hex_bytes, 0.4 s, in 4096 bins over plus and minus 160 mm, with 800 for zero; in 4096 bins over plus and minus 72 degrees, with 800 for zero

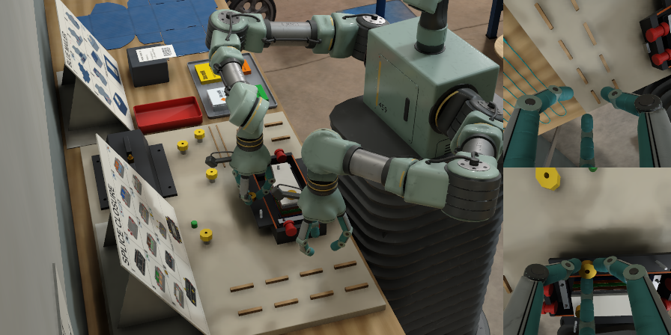R -30 1191 1385, -1 100 -1, 32 1 95, 19, tips 0 -17 145, 15 9 146, -15 8 146. L 113 1122 1152, 0 100 0, -26 0 97, 44, tips 0 30 147, 26 -15 147, -26 -15 147. Base. Camera 1291, -2 62 78, 100 2 0

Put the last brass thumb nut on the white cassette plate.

67BC527708057F434BF8F80080080080080080080C80E7FC800800800800800800B18800800800800800800800800800800800800
